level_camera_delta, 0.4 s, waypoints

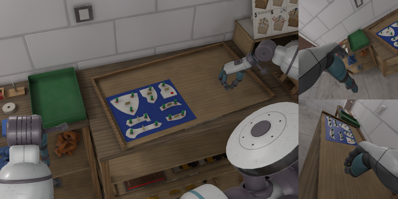R 406 1130 1176, -2 100 1, -98 -3 18, 4, tips 22 45 153, 34 66 155, 9 71 154. L -350 911 652, 0 100 0, 45 0 -89, 119, tips 21 14 152, 30 -130 154, 6 -130 154. Base. Camera 1221, 1 72 69, 100 -1 0

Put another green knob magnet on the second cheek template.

R393501509499445500496t500503500i500499500m500499500 L500500500500500500500 B500500500
